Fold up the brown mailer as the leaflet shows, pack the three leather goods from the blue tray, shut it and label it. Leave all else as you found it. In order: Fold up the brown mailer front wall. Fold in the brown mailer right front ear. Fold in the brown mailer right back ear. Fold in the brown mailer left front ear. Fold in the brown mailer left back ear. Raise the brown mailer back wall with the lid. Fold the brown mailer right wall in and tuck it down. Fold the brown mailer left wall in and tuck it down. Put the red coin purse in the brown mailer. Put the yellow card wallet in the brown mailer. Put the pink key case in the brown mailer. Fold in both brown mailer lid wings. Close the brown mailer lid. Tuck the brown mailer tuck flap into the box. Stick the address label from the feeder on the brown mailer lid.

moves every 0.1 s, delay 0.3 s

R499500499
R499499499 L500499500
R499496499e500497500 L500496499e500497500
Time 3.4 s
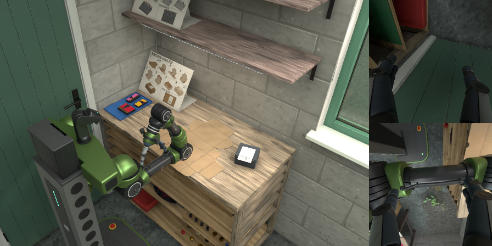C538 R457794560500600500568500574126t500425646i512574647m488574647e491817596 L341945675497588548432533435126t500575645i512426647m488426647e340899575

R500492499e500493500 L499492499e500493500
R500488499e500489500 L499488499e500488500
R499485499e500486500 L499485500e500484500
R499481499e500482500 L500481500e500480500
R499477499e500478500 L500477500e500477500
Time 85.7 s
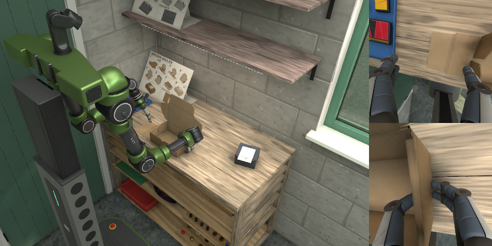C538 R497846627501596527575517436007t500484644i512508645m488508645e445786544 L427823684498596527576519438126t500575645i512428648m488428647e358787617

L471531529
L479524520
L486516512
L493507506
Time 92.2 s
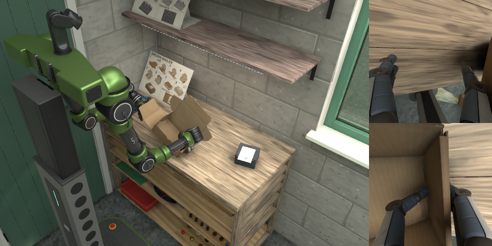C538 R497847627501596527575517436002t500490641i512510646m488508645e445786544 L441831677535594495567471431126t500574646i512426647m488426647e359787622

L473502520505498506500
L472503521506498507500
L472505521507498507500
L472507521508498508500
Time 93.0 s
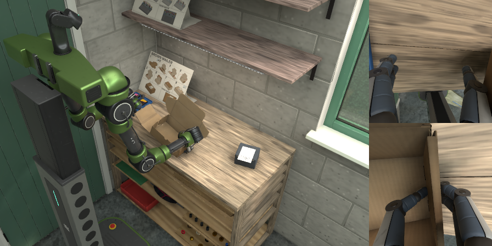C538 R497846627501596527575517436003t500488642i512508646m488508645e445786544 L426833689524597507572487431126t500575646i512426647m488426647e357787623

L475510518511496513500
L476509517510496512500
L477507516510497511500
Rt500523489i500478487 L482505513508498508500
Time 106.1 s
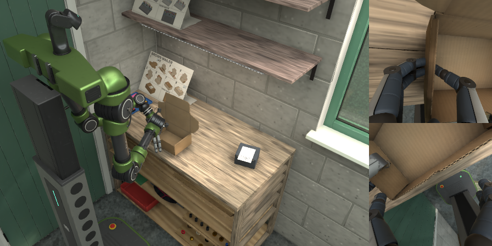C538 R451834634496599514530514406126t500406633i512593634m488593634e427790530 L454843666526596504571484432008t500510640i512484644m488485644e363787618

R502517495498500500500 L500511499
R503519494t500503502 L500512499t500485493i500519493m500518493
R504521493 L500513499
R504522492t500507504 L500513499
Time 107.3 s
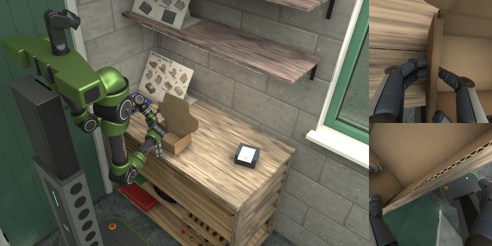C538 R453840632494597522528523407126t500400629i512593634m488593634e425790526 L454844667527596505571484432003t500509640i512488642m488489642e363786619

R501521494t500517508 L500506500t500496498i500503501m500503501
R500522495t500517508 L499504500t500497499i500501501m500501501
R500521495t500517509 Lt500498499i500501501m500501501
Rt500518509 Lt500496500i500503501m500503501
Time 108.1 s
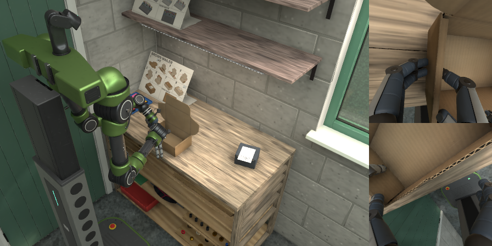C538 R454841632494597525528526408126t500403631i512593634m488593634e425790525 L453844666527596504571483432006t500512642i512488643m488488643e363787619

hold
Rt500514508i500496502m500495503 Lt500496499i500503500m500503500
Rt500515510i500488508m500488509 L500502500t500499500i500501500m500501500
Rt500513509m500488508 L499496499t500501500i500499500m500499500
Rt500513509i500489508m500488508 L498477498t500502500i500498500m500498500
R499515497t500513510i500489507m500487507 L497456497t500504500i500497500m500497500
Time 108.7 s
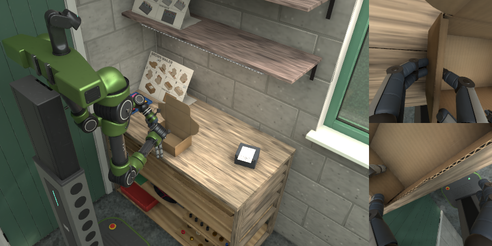C538 R454841632494597525528526408126t500403631i512592635m488593634e425790525 L453844666527596504571483432006t500512643i512489644m488489644e363786619

R498505499t500513509i500489505m500489505 L494444498500498500500t500505500i500496500m500496500
R497495501t500501500i500487503m500489503 L491446499499495500500t500514502i500486501m500486501
R497485504489499497500t500501501i500488501m500489501 L485460503498490501500t500523502i500475501m500475501
R498479503i500488500m500488500 L479474508498485502500t500529502i500471501m500471501
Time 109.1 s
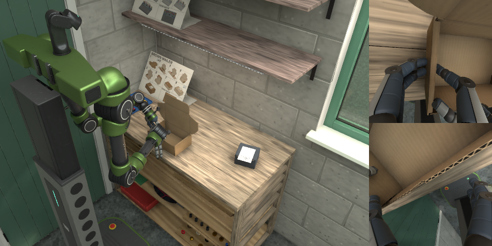C538 R454842632494597524529524407126t500397627i512580644m488579644e425790525 L453838666526596504571483432011t500514643i512485645m488485645e362787618

R506469495495498497500i500489500m500489500 L474487515498481503500t500531501i500470501m500470501
R516461484499497496500i500489500m500489500 L472494520498478503500t500523500i500479500m500479500
R527467477504493493500i500488500m500488500 L471499525498477503500t500514500i500487500m500487500
R535477477507489491500i500488500m500488500 L471502530498477503500
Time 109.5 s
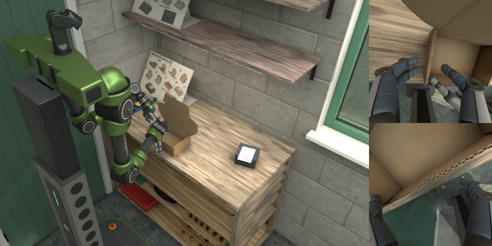C538 R453838632495599516530517406126t500398628i512564647m488564647e426790528 L449823667525597505578483439053t500535645i512465646m488465646e359788616

R541486479510486489500i500501500m500501500 L472503534498477503500
R543489480511485487500t500505504i500499500m500499500 L472504536498477503500
R543490481511485487500t500503502i500497500m500497500 L472504536498477503500
R542489481511486487500t500512508i500496500m500496500 L471504536498477503500
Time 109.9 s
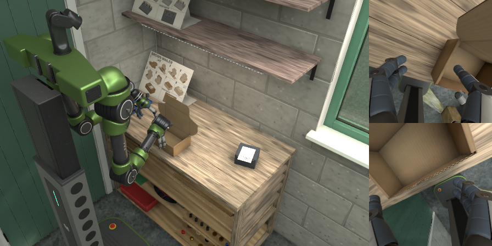C538 R461827627501598519537517409126t500397627i512550647m488551647e425790526 L439821675520598508591484462096t500557646i512444647m488444647e356788614

R542489482511486487500t500511508i500495500m500496500 L471504536498477503500
R542489483512486486500t500511508i500496500m500496500 L471503536498477503500
R541490486512485486500t500510507 L471503536498477503500
R540490489511485487500t500514509 L471503536499477503500
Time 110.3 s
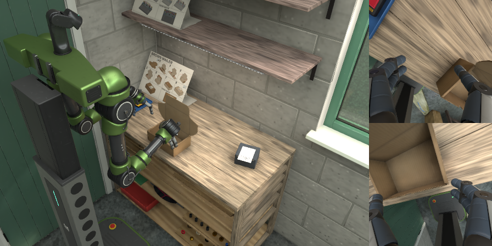C538 R476823620510594533556522420126t500402631i512548647m488548647e423790525 L429823688514599510599487490097t500558646i512444647m488443647e355788616

R538490494511485487500t500514508 L471504536499477503500
R537490498511485487500t500514505 L471504536498477503500
R535490503511485487500t500514502 L471505537498477503500
R534490506511486487500t500512500 L470506537498477503500
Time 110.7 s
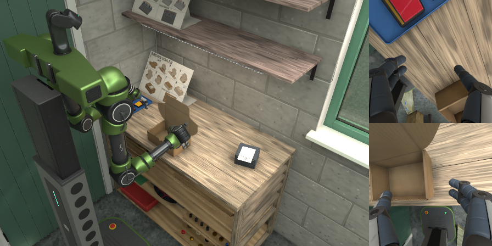C538 R491819616517586548572522434111t500416641i512544647m488545647e425790527 L419824701508599510598490517097t500558646i512443647m488443647e355788619

R533491508512486487500t500511500 L470508538498477503500
R532491509512485487500t500511500 L470510538498477503500
R533490510512485487500t500511500 L471511536499479503500
R532490510511486487500t500511500 L474510532499481503500
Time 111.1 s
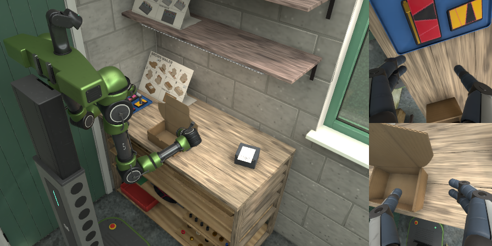C538 R504816616520576562586518451094t500434646i512544647m488545647e433789532 L409826714502600508590495544097t500558646i512443647m488443647e356786625

R531491509510487488500t500511500 L481507523499486502500
R527492508509488489500t500501500i500497500m500497500 L487504515500491502500
R520493505507491492500t500504500i500494500m500494500 L493502507500495501500
R512495503505494495500t500499500i500500499m500500499
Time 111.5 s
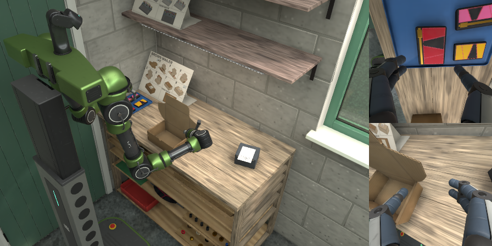C538 R515812620518563576595509470081t500446646i512544647m488545647e444788536 L399830727497600505576499565097t500558646i512443647m488443647e356784632

R505497501t500506500i500498500m500498500
Rt500503500i500503500m500503500
hold
hold
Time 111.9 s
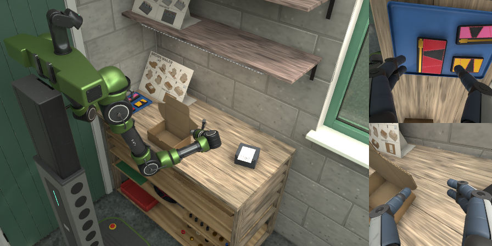C538 R523810623515554583598501482072t500451646i512541647m488541647e453785539 L396831731495600504570500572097t500558646i512443647m488443647e357783635

R500500499
Ri500501500 L500502499
L501512499
L502524498
L502530498
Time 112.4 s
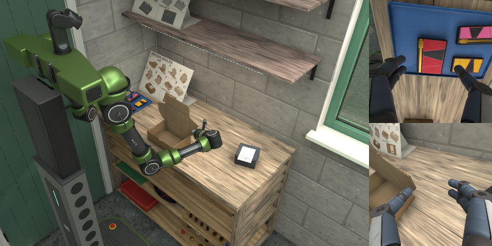C538 R523810623514553584598501483072t500454646i512543647m488544647e453785539 L396831731495600504570500572097t500558646i512443647m488443647e357783635

L501530499
L500526500
L500522500
L500514499
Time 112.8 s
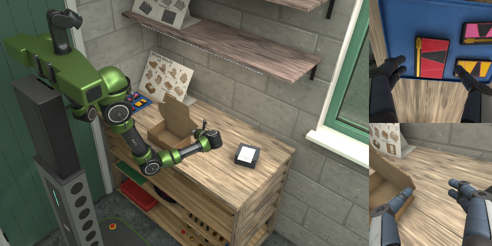C538 R524810623514553584598501483072t500454646i512544647m488544647e453785539 L397839731495600504570501572097t500558646i512443647m488443647e357783635

hold
hold
hold
Lt500497500i500504500m500504500
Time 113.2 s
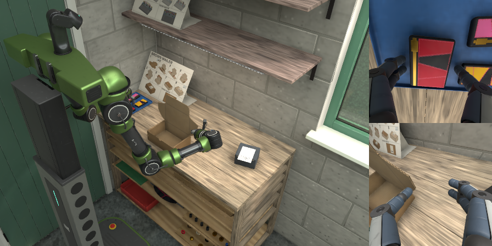C538 R524810623514553584598501482072t500454646i512544647m488544647e453785539 L397846731495600504570500572097t500558646i512443647m488443647e357783635

Lt500489500i500512500m500512500
Li500512500
Lt500489500i500512500m500512500
Lt500489500i500512500m500512500
Lt500499500i500502500m500502500
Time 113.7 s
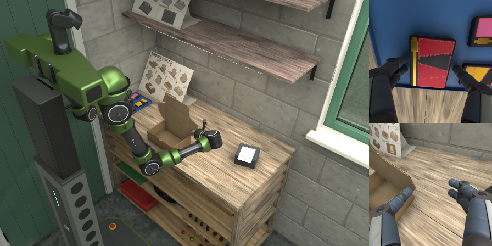C538 R524810623514553584598501482072t500454646i512544647m488544647e453785539 L397846731495600504570500572086t500552646i512450647m488448646e357783635

Lt500496499i500503500m500504500
Lt500496499i500503500m500504500
L499499499
L499493499i500504500
L499486499t500496500i500505500m500504500
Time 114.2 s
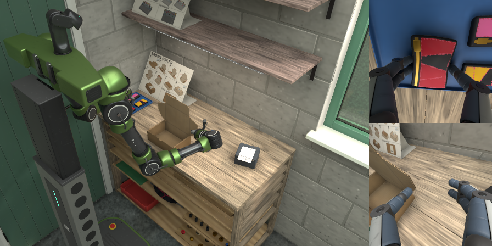C538 R524810623514553584598501482072t500454646i512544647m488544647e453785539 L397846731495600504570500572070t500545646i512458647m488456646e357783635

L500477496
L502470493t500496500m500504500
L504462488t500496500i500504500m500504500
L504459485t500496500
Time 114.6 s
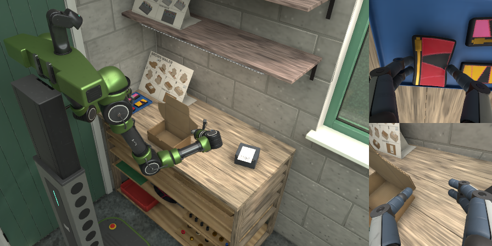C538 R524810623514553584598501482072t500454646i512544647m488544647e453785539 L397843731495600504570500572065t500542645i512460647m488459646e357783635

L503469488t500496500i500504500m500504500
L501483493t500496500i500504499
Lt500496500m500504500
Li500504500
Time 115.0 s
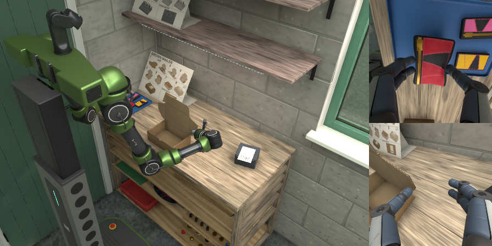C538 R524810623514553584598501482072t500454646i512544647m488544647e453785539 L398831727495600505570500572061t500539645i512462647m488461647e357784632

Lt500496500i500504500m500504500
Li500503500
hold
hold
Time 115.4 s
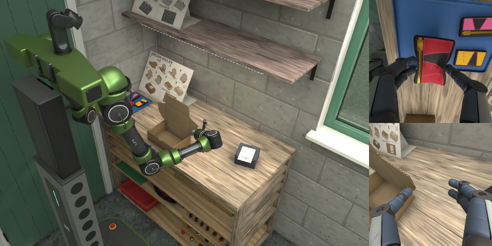C538 R524810623514553584598501482072t500454646i512544647m488544647e453785539 L399829726495600505570500572056t500537645i512465647m488463647e357784631

L509498488501508500500t500499500
L518496477502516500500
L525495468503521500500
L526494465503522500500
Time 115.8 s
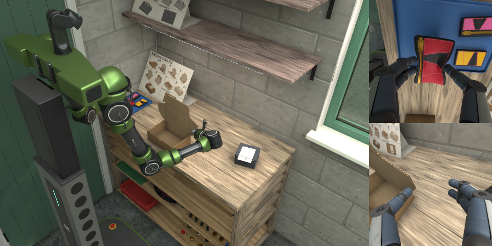C538 R524810623514553584598501482072t500454646i512544647m488544647e453785539 L399829726495600505570500572053t500536646i512466647m488465647e357784631

L527495465503523500500m500501500
L526495465502523500500
L526495466502523500500
L526495466502523499500
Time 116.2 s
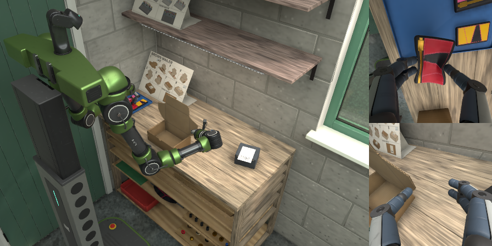C538 R524810623514553584598501482072t500454646i512544647m488544647e453785539 L407827716496600509585498553053t500536646i512466647m488465647e356786626

L526495466502523499500
L526495466502522499500
L526494466502522500500
L526495465502523500500
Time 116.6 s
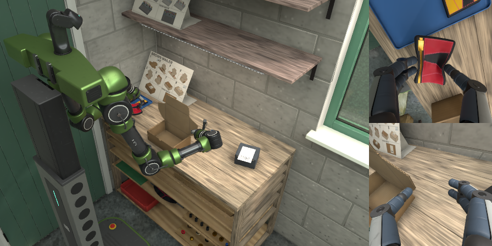C538 R524810623514553584598501482072t500454646i512544647m488544647e453785539 L416826704499599513596497527053t500536646i512466647m488465647e356787620

L526495465502523500500
L526495466502523500500
L526495467502522500500
L526495466502522499500
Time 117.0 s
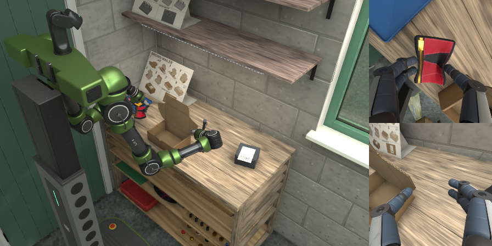C538 R524810623514553584598501482072t500454646i512544647m488544647e453785539 L426824692503599515600497500053t500536646i512466647m488465647e355788617

L527495466502522499500
L528495465502522500500
L532495465502521500500
L536495464502520500500
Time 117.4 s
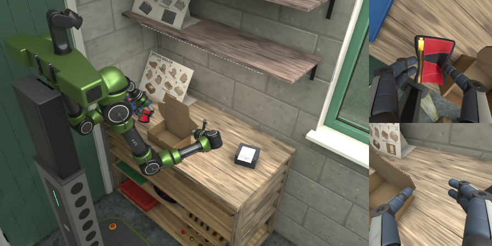C538 R524810623514553584598501482072t500454646i512544647m488544647e453785539 L435823681507598517596497474053t500536646i512466647m488465647e356788615

L540496464501518499500
L544496463501516500500
L548496462501515500500
L549498462501514500500
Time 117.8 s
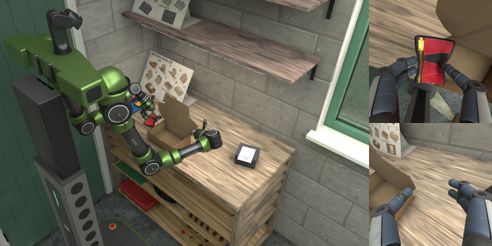C538 R524810623514553584598501482072t500454646i512544647m488544647e453785539 L447821669511598517587499450053t500536646i512466647m488465647e359788615

L543506467501511499500
L534516473501509499500
L521530483
L510541492500503499500
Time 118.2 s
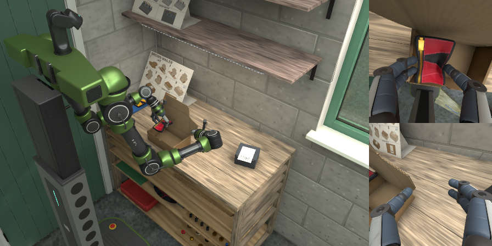C538 R524810623514553584598501482072t500454646i512544647m488544647e453785539 L464820656514598517577500436053t500536646i512466647m488465647e368786616

R498499500500500499500 L502548497
L498548500
L498540500
L498529500
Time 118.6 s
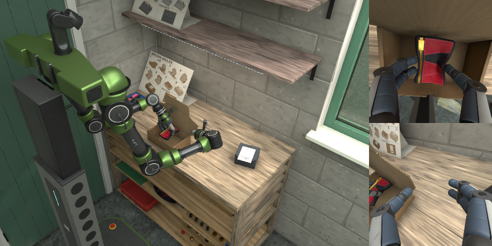C538 R524810623514553584598501482072t500454646i512544647m488544647e453785539 L472831650515597516572500431053t500536646i512466647m488465647e372785616

L499516500
hold
hold
hold
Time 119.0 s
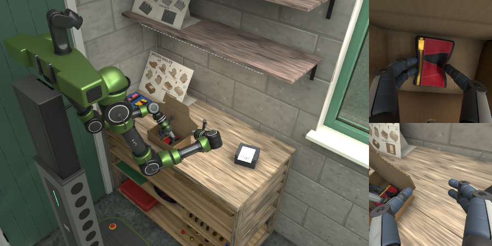C538 R524810623515553584598500482072t500454646i512544647m488544647e453785539 L471844650516597516572500431054t500537646i512466647m488465647e372785616

hold
Lt500501500i500499500m500499500
Lt500512501i500487501m500488501
Lt500524501i500475501m500476501
Lt500525500i500473500m500474500
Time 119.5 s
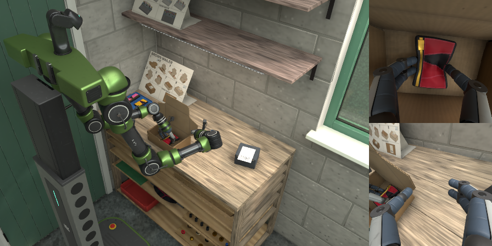C538 R524810623515553584598500482072t500454646i512544647m488544647e453785539 L471845650516597516572500431056t500537646i512466647m488464647e372785616

Li500480499m500473498
Lm500480496
Lm500488497
Lm500499499
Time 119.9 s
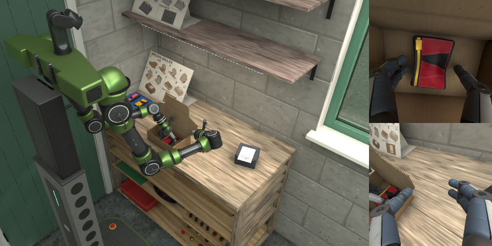C538 R524810623515553584598500482072t500454646i512544647m488544647e453785539 L472845650516597516572500431101t500561647i512441648m488443648e372785616

L498487499m500505501
L498465498
L496448500
L492443504500499500500
